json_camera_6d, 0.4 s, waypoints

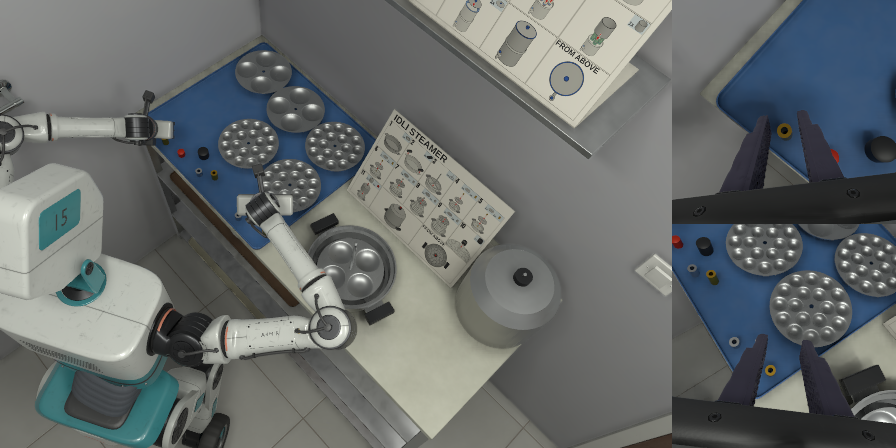R -178 -64 1575, -7 -13 99, 100 -1 7, 38. L -512 -277 1783, -3 -13 99, 100 6 4, 32. Base. Camera 2394, 6 -46 -88
{"right": {"position": [-0.178, -0.064, 1.575], "rotation": [0.004, -0.992, -0.130, 0.997, -0.006, 0.073], "gripper": 0.038}, "left": {"position": [-0.512, -0.277, 1.783], "rotation": [0.061, -0.990, -0.128, 0.998, 0.057, 0.039], "gripper": 0.032}, "base": [0.000, 0.000, 0.000]}

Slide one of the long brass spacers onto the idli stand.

{"right": {"position": [-0.178, -0.064, 1.575], "rotation": [0.004, -0.992, -0.130, 0.997, -0.006, 0.073], "gripper": 0.038}, "left": {"position": [-0.516, -0.259, 1.824], "rotation": [0.044, -0.991, -0.128, 0.998, 0.038, 0.050], "gripper": 0.032}, "base": [0.000, 0.000, 0.000]}
